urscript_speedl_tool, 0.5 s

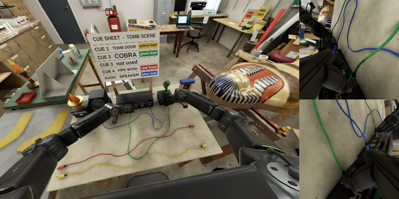R 143 643 498, 5 86 51, -95 20 -23, 0, tips 15 32 104, 13 51 105, 5 38 53, -8 36 47, -18 35 43. L -149 643 430, -13 85 52, -98 -4 -17, 3, tips 13 -29 104, 13 -51 105, 5 -38 54, -8 -35 49, -19 -35 44. Base. Camera 682, 0 76 65, 100 0 0

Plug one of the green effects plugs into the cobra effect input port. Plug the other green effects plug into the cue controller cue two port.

speedl(in_tool([0.000, 0.000, 0.000, 0.00, 0.00, 0.00]), a=5) # right
rq_move(255) # right
set_thumb([0.000, 0.000, 0.000]) # right
set_index([0.000, 0.000, 0.000]) # right
set_middle([0.000, 0.000, 0.000]) # right
set_ring([0.000, 0.000, 0.000]) # right
set_little([0.000, 0.000, 0.000]) # right
speedl(in_tool([-0.010, 0.000, 0.006, 0.00, 0.00, 0.00]), a=5) # left
rq_move(255) # left
set_thumb([-0.002, -0.004, -0.002]) # left
set_index([0.001, 0.005, -0.002]) # left
set_middle([0.000, 0.000, 0.000]) # left
set_ring([0.000, 0.000, 0.000]) # left
set_little([0.000, 0.000, 0.000]) # left
set_base([0.000, 0.000, 0.000])
